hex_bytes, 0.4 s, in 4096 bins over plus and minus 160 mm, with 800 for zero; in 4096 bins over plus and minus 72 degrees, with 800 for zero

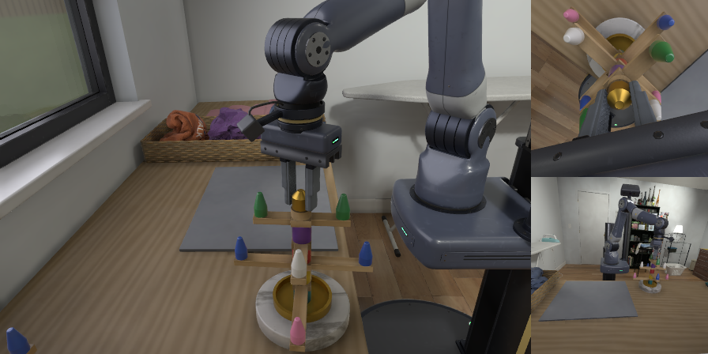R 40 282 491, 0 100 0, -80 0 60, 27. Camera 524, -2 44 90, 100 5 0

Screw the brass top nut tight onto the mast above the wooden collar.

7F38048017FE80662CAA0
